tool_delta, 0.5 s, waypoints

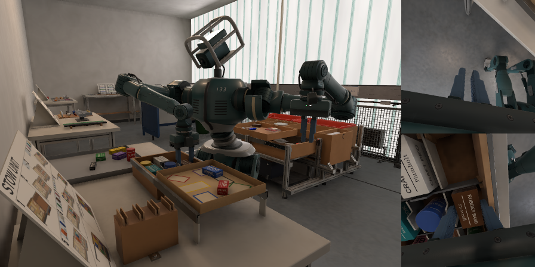R -65 329 960, 1 100 1, 84 -1 54, 45. L 340 184 771, 0 100 0, -82 0 57, 12. Base. Camera 1169, 0 21 98, 100 1 0

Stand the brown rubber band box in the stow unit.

R511497450500500501501 L499500500 B500500500
